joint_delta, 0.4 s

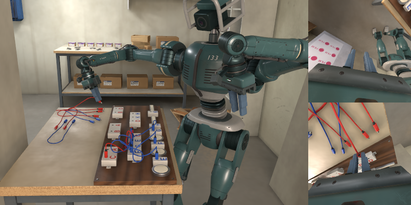R joints 105 98 -111 90 -72 97 -120, 288 -524 952, -16 37 -92, -93 -37 1, 11. L joints 130 53 -117 93 -64 110 13, 412 332 1142, -24 11 -97, -39 -92 -1, 26. Torso joints 412. Base. Camera 1209 678 1432, -72 -62 -31, -66 75 3

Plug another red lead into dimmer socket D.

R547598552728331495759496 L500501500501499499500500 B500500500
